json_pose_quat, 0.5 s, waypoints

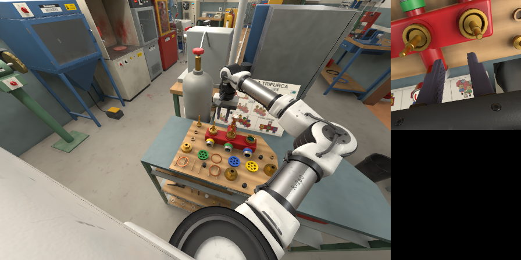R 769 109 167, 0 -1 -100, -8 100 -1, 30. Base. Camera 244 32 607, 63 28 -72, 40 -92 0
{"arm": {"position": [0.769, 0.109, 0.167], "rotation": [0.003, 0.038, -0.999, 0.003], "gripper": 0.030}, "base": [0.000, 0.000, 0.000]}

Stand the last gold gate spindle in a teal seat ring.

{"arm": {"position": [0.810, 0.253, 0.107], "rotation": [0.001, 0.038, -0.999, 0.003]}}
